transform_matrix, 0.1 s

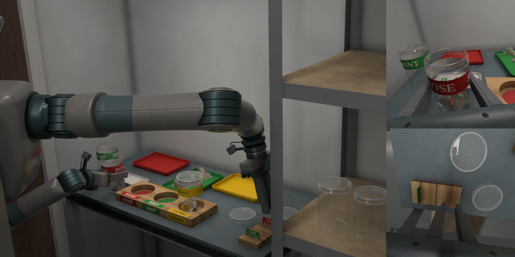R 252 -776 91, -14 -20 -97, 82 -57 0, 22. L 575 -208 71, 90 -34 -27, -35 -94 0, 79. Base. Camera -1295 -773 871, 94 13 -32, 12 -99 -6
right matrix: 0.554 0.821 -0.137 0.252 0.797 -0.570 -0.198 -0.776 -0.241 0.001 -0.971 0.091; gripper: 0.022
left matrix: 0.255 -0.348 0.902 0.575 -0.091 -0.937 -0.336 -0.208 0.963 0.004 -0.271 0.071; gripper: 0.079
base: 0.000 0.000 0.000

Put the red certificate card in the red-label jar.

right matrix: 0.546 0.826 -0.136 0.251 0.802 -0.563 -0.198 -0.777 -0.240 -0.001 -0.971 0.080
left matrix: 0.255 -0.349 0.902 0.575 -0.091 -0.937 -0.337 -0.208 0.963 0.004 -0.270 0.070; gripper: 0.065
